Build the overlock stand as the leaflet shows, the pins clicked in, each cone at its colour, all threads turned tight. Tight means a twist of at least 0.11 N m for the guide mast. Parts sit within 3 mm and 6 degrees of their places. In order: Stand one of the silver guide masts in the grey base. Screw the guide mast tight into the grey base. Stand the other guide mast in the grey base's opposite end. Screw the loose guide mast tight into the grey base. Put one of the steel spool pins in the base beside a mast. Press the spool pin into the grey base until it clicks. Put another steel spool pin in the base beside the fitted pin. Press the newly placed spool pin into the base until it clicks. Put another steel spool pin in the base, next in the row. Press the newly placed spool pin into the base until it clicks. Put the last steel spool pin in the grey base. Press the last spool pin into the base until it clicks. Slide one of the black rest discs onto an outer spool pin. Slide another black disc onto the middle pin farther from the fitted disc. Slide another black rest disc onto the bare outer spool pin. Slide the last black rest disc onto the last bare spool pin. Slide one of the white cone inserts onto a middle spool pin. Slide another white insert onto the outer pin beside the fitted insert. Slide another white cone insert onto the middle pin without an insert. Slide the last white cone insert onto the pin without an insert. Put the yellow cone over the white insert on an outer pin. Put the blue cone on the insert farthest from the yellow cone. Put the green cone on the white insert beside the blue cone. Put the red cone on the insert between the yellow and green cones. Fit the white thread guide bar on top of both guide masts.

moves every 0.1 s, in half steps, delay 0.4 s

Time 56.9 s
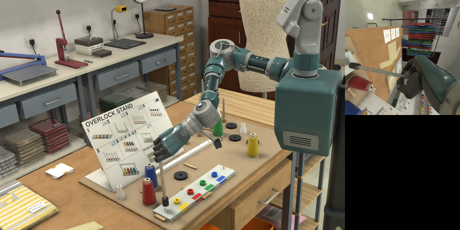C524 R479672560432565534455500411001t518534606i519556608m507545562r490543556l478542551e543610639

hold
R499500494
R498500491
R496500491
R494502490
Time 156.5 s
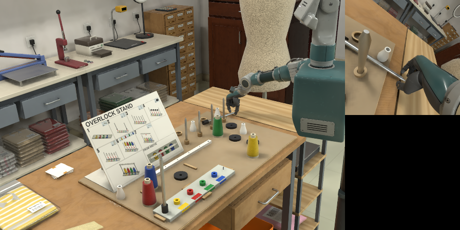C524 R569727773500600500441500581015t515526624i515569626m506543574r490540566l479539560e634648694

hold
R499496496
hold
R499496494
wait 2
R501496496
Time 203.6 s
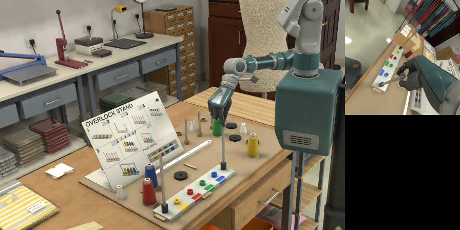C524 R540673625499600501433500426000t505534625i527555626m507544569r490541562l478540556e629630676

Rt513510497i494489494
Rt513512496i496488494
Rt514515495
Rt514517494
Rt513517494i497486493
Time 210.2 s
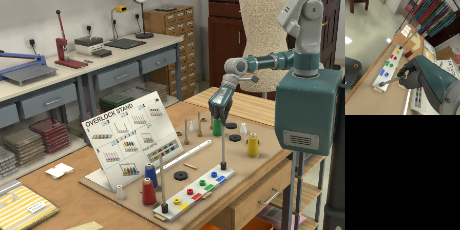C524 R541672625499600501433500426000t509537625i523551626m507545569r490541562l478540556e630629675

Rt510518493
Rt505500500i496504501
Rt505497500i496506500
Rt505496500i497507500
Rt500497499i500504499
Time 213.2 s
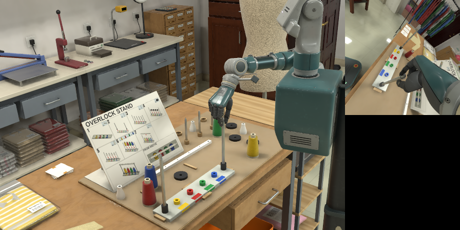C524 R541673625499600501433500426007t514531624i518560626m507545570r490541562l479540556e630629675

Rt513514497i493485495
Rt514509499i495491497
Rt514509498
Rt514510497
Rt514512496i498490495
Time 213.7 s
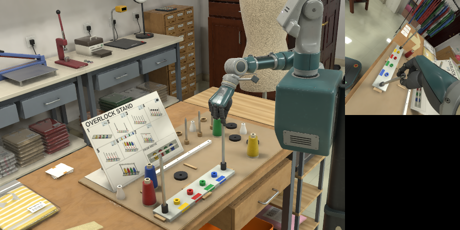C524 R541673626499600501433500426000t506539624i525551624m507545570r490541562l479540556e630629675

Rt513514495i497489494
Rt513515494i497488494
Rt512516494i498487494
Rt511518493
hold
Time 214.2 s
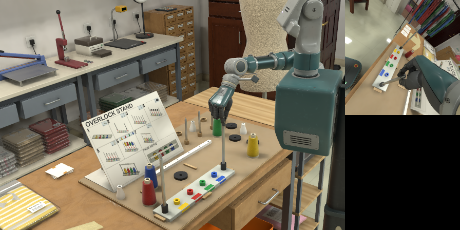C524 R541672625499600501433500426000t509537624i522552625m507545570r490541562l479540556e630629675

Rt503500499i498502500
Rt502497499i498505500
Rt501496500i498506500
Rt498497500i502504500
Rt493499500i506501500
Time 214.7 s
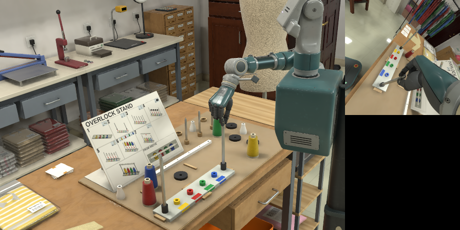C524 R541673625499600501433500426000t515535624i517555625m507545570r490541562l479540556e630629675

Rt489503500i510497500
Rt489506500i510494500
Rt495508500i505493500
Rt504511499i498490498
Rt511514498i493485495
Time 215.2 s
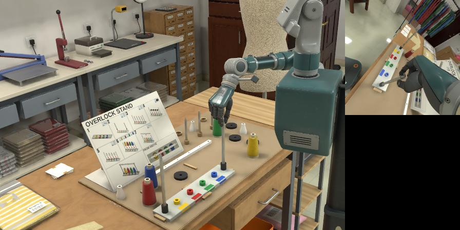C524 R541673625499600501433500426006t512531624i520560626m507545570r490541562l479540556e630629675

Rt513514497i494485494
Rt514509498i496491496
hold
Rt513510496i495491495
Rt513512496
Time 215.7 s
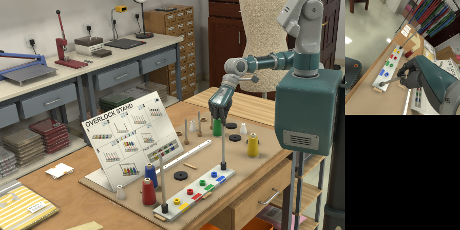C524 R541673626499600501433500426000t506539624i524551625m507545570r490541562l479540556e630629675

Rt513514494i497488494
Rt513516494
Rt512517493
Rt510518493i500485494
hold
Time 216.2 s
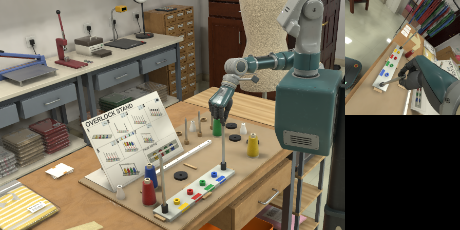C524 R541673625499600501433500426000t509536625i520553625m507545570r490541562l479540556e630629675

Rt503498500i499504500
Rt500495500i499506500
Rt498495500i500506500
Rt494498500i504503500
Rt490502500i509498500
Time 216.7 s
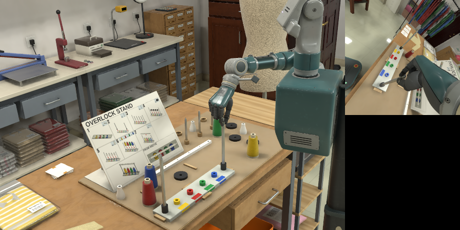C524 R541673625499600501433500426000t517535624i516555626m507545570r490541562l479540556e630629675

Rt488506500i510495500
Rt492507500i507494500
Rt501509499i501492498
Rt509512498i495487496
Rt513514497i493485495
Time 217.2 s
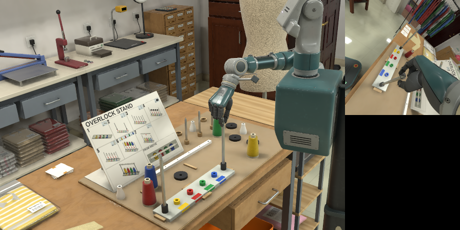C524 R541673625499600501433500426005t509532624i522559626m507545570r490541562l479540556e630629675

Rt514509498i496491497
Ri497492497
Rt514511497
Rt513513496i497490495
Rt513514494i497489494
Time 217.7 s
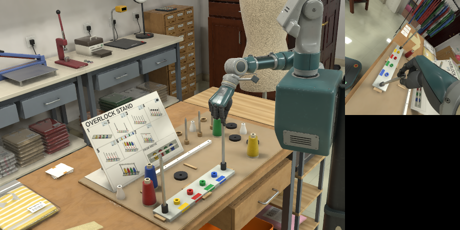C524 R541673625499600501433500426000t506539624i522551625m507545570r490541562l479540556e630629675

Rt513516494i498487494
hold
Rt510518493
Ri500485494
Rt504499499i496503500
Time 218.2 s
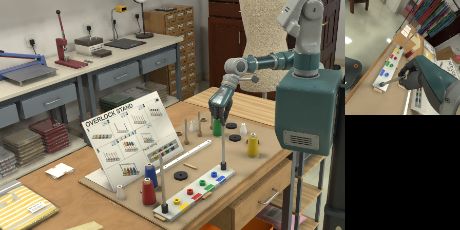C524 R541673625499600501433500426000t510536624i519554625m507545570r490541562l479540556e630629675

Rt504496500i496506500
Rt503496500i497506500
Rt498497500i502504500
Rt492500500i507500500
Rt488504500i510496500
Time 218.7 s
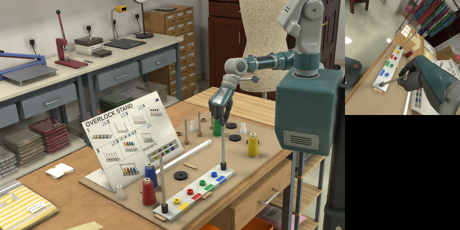C524 R541673625499600501433500426001t515534624i517556626m507545570r490541562l479540556e630629675

Rt489506500i509494500
Rt497508499i503493499
Rt506511499i497489497
Rt513514497i494485495
Rt515509499i495490497
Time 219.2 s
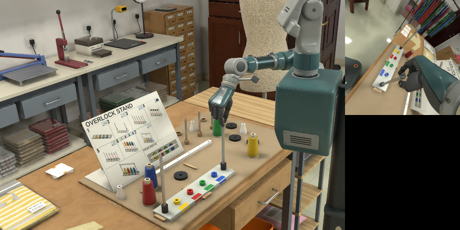C524 R541673625499600501433500426004t507533624i524558626m507545570r490541562l479540556e630629675

Rt514509498
Ri496491496
Rt513512496i497490495
Rt512514495i498489494
Rt511516494i498488494
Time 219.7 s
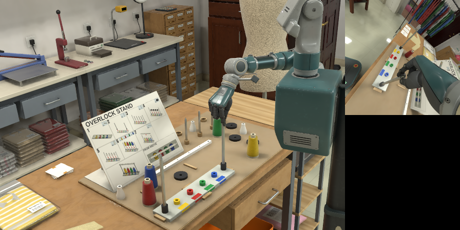C524 R541672625499600501433500426000t507538624i523551626m507545570r490541562l479540556e630629675

Rt511517494i498487494
Rt510517493i498486494
Rt510518493
Rt504500499i499502500
Rt498492501i499508501
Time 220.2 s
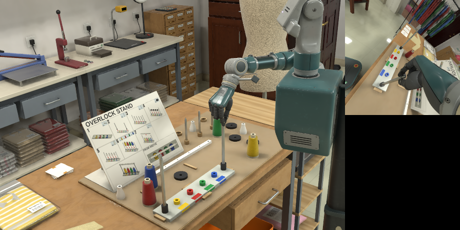C524 R541673625499600501433500426000t511536625i520553625m507545570r490541562l479540556e630629675

Rt498490501i499510501
Rt496493501i500507501
Rt492498500i505502500
Rt488503500i509498500
Rt488506500i510494500
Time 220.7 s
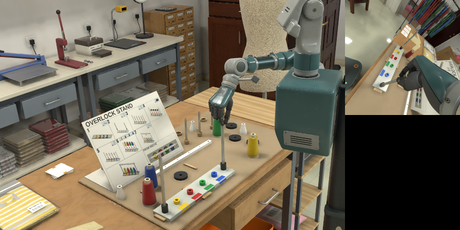C524 R541673625499600500433500426001t518535624i516557625m507545570r490541562l479540556e630629675

Rt494507500i506493500
Rt503510499i499491498
Rt511513498i494486496
Rt513514497i494485495
Rt514509498i496491497
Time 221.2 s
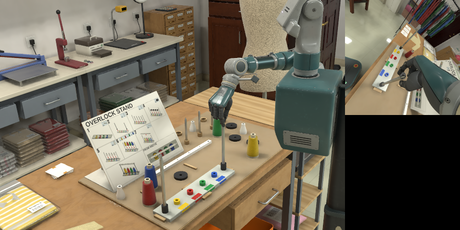C524 R541673625499600501433500426001t504535624i526557626m507545570r490541562l479540556e630629675

hold
Rt514511497i496490495
Rt514513495
Rt513514495i497488494
Rt513516494
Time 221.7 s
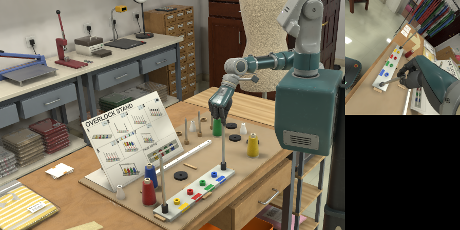C524 R541672625499600501433500426000t507538624i523551626m507545570r490541562l479540556e630629675

Ri499486494
Rt511518493
hold
Rt505499500i498503500
Rt504496500i497506500
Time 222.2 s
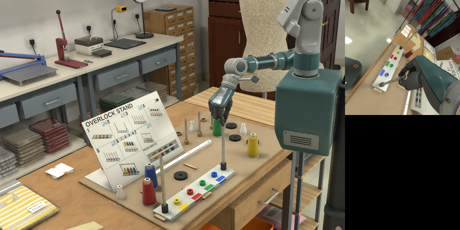C524 R541673625499600501433500426000t510535624i519554626m507545570r490541562l479540556e630629675

Rt503496500
Rt497498500i503503500
Rt491501500i508499500
Rt488505500i510496500
Rt491507499i508494499
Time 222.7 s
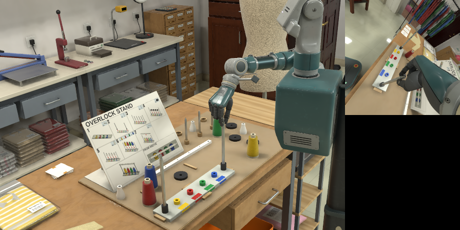C524 R541673625499600501433500426004t516533624i516559626m507545570r490541562l479540556e630629675

Rt499508499i502492499
Rt508511498i496488497
Rt512514497i493485495
Rt514509498i495490496
Rt514509498i497491496
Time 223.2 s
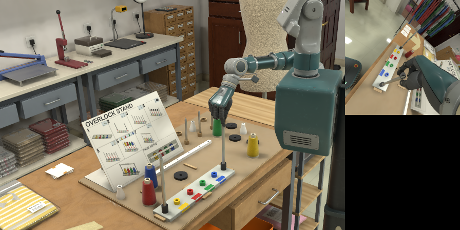C524 R541673625499600501433500426000t504536624i527556625m507545570r490541562l479540556e630629675

Rt514511497i498491496
Rt513513496i497490495
Rt512514495i496489494
Rt512515494i497488494
hold
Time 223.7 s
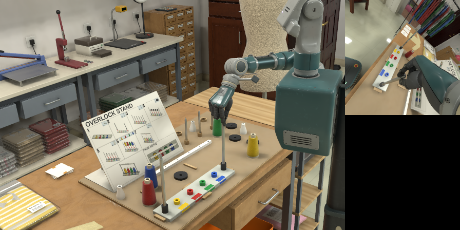C524 R541673625499600501433500426000t508537625i523551625m507545570r490541562l479540556e630629675

Rt510518493
Ri500486494
Rt504500500i497503501
Rt505497500i498506501
Rt502495500i499507500
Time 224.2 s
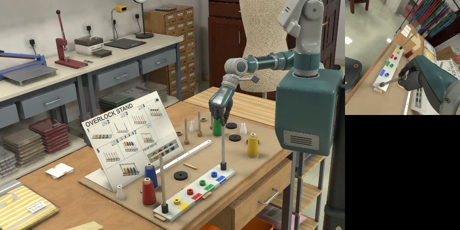C524 R541673625499600501433500426000t512535624i519554625m507545570r490541562l479540556e630629675

Rt497496500i502504500
Rt492499500i506501500
Rt488503500i510497500
Rt489506500i510494500
Rt495508499i504493499
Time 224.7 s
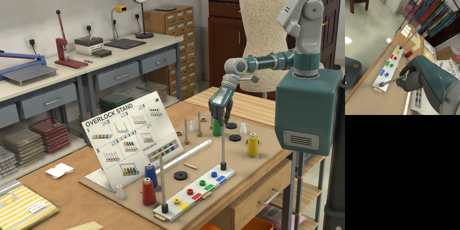C524 R541673625499600501433500426005t517532624i516559626m507545570r490541562l479540556e630629675

Rt505511499i498490498
Rt512514497i494486495
Rt513514497i494486495
Rt514509498i496491496
Ri496491496
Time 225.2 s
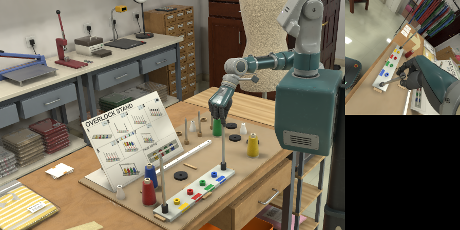C524 R541673625499600501433500426000t504537624i527554626m507545570r490541562l479540556e630629675

Rt514511496i497490495
Rt514513495
Ri497488494
Rt513515494i497487494
Rt513516494
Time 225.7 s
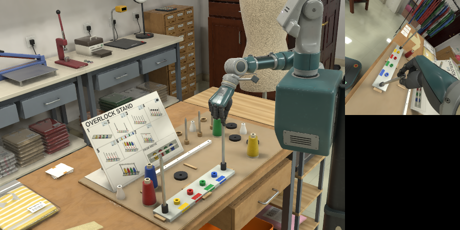C524 R541673625499600501433500426000t507538624i523551625m507545570r490541562l479540556e630629675

hold
hold
Rt505498500i498504500
Rt504496500i497507500
Rt502496500i499506500
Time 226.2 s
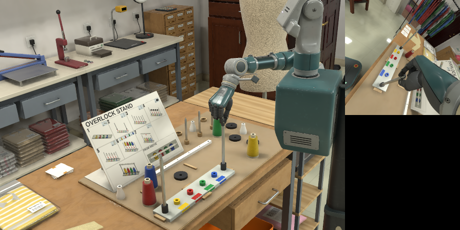C524 R541673625499600501433500426000t511535624i518554626m507545570r490541562l479540556e630629675

Rt496498500i504503500
Rt491502500i509498500
Rt488505500i510495500
Rt492507500i507493500
Rt500509499i500491498
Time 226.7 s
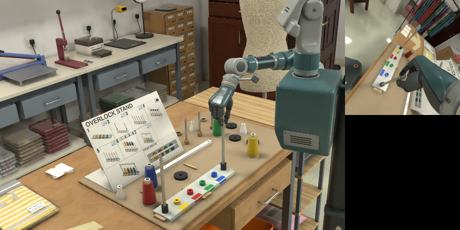C524 R541673625499600501433500426006t516531624i516561626m507545570r490541562l479540556e630629675

Rt509513498i495487496
Rt513514496i493485494
Rt514509498i495491497
Rt514509498
Rt514511497i498491496
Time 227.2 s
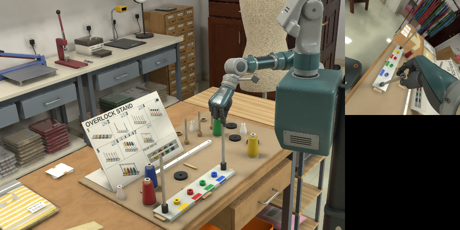C524 R541673625499600501433500426000t505538624i526552625m507545570r490541562l479540556e630629675

Rt513513495i498490495
Rt513515494i498489494
Rt512516494i498488494
Rt511517494i498487494
hold
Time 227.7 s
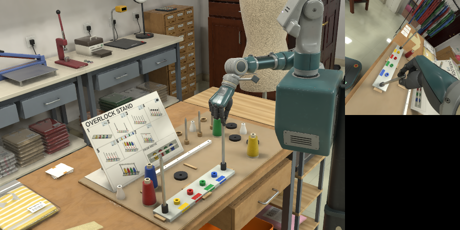C524 R541672625499600501433500426000t509537625i522552625m507545570r490541562l479540556e630629675

Rt510518493
Rt504499500i499504501
Rt499491501i499510502
Rt498491501i498511502
Rt495494500i502506500
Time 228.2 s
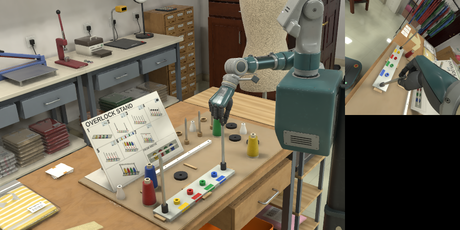C524 R541673625499600501433500426000t517540624i517550624m507545570r490541562l479540556e630629675

Rt491500500i507500500
Rt488504500i510496500
Rt489506500i509494500
Rt497508499i503493499
Rt506511498i497489497
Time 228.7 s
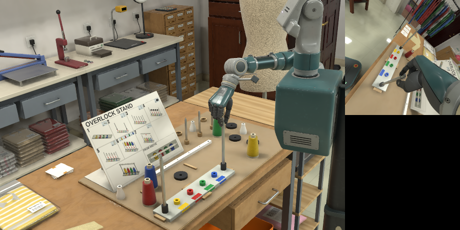C524 R541673625499600501433500426007t515531624i517560625m507545570r490541562l479540556e630629675

Rt513514497i494485495
Rt515509499i495490497
hold
Rt513510497i496491495
Rt512513496i497490495
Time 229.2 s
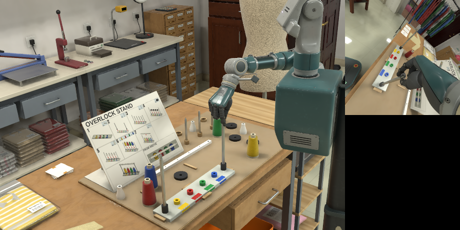C524 R541673626499600501433500426000t506539624i525551625m507545570r490541562l479540556e630629675

Rt512514495
Rt512515494i497488494
Rt512516494i497487494
Rt511517494
hold
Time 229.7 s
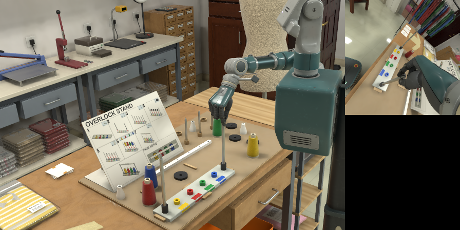C524 R541673625499600501433500426000t509537625i522552625m507545570r490541562l479540556e630629675

Rt506500500i497503501
Rt506497500i497506501
Rt505496499i497507500
Rt500497499i500504499
Rt494499500i505502500
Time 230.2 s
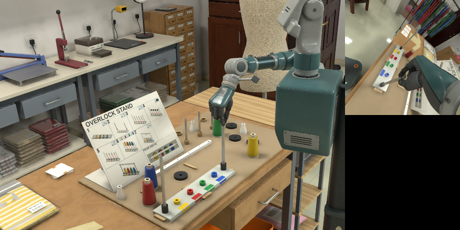C524 R541673625499600500433500426000t510535624i518553625m507545570r490541562l479540556e630629675

Rt490503500i510498500
Rt489506500i511495500
Rt494507500i506493500
Rt503509499i499491498
Rt510513498i494486496
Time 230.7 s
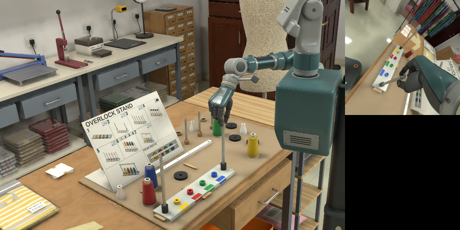C524 R541673625499600501433500426007t512531624i519560626m507545570r490541562l479540556e630629675

Rt513515497i493485494
Rt514509498i496491496
Rt514510497i497491496
Rt514511497i498491496
Rt513513496i497490495
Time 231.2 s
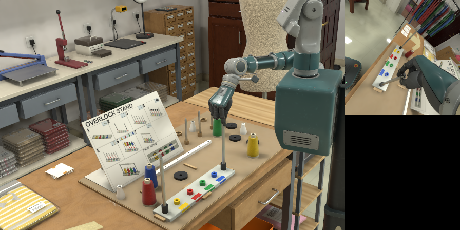C524 R541673626499600501433500426000t507539624i524551625m507545570r490541562l479540556e630629675

Rt513514495i497489495
Rt513516494i498487494
hold
Rt511518493
hold
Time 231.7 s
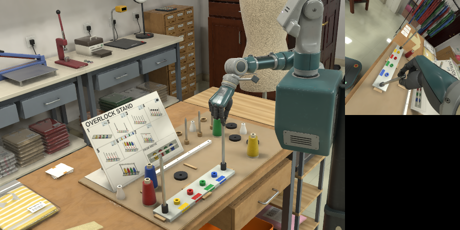C524 R541673625499600501433500426000t508537625i521552625m507545570r490541562l479540556e630629675

Rt506514495i499490495
Rt506503498i497500498
Rt506496500i496507500
Rt506496500i498507501
Rt502497500
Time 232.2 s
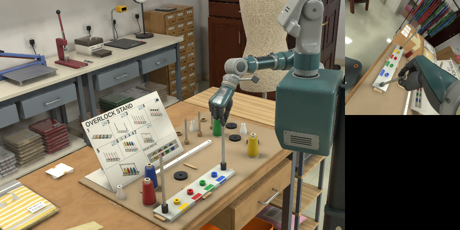C524 R541673625499600501433500426000t511535624i520553625m507545570r490541562l479540556e630629675

Rt499498500
Rt498499500i501501500
Rt501500500i500499500
Rt500501500i499500500m500500501r500500502l500499501
Ri499501500m499499504r500499503l500499503
Rr500499503
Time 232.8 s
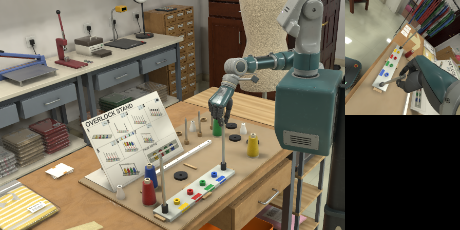C524 R541673625499600501433500426007t516531624i516561626m507545570r490541562l479540556e630629675

Rt499503501i501494500m500499503r500500503
hold
Rt500504500i501493499r500500501
Rt500504499i500498499
Rt500507498i501492498r500500499
Rt501512496i502487495m500500497r500500497l501500498
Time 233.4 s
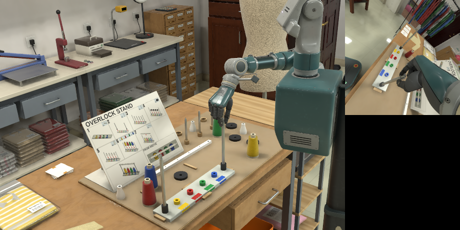C524 R541673625499600501433500426004t515532625i516559626m506544574r490540566l478539559e630629675

Rt501516494i503482493
Rm500500497r500500497l501500497
Rm500500497r500500497
Rm500500497r500500497l501500498
Rm500500497r500500497l500500498
hold
Rm500500497r500501497l500500498
hold
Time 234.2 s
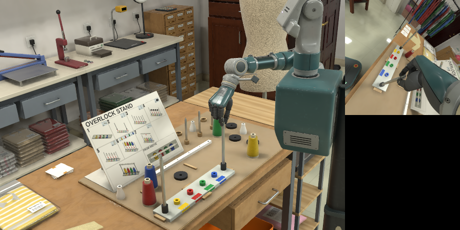C524 R541673625499600501433500426000t515535624i516556626m507544570r490540562l479539556e630629675

Rm500500497r500501498l500501498
hold
Rm500501498r500501498
hold
Rm500501498r499501499l500501499
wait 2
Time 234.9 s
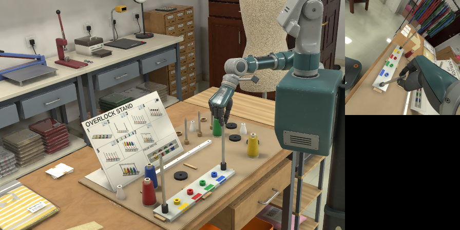C524 R541673625499600501433499426000t515535624i516556626m507544564r490541557l478540552e630629675

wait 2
Rt501511496i502489496m500500501r500500501l500500501
Rt500498500i500502500m500500502r500499502
Rt499495500i501505500m500500503l500499502
Rt496497500i504503500r500499502l501499502
Rt492500500i508500500m500499502r500500502
Rt490504500i509496500m500499502r500500502l501500502
Rt493506500i507495500r500500502
Rt499508500i501493499
Rt508512499i496488497m500500501r500500501l500500501
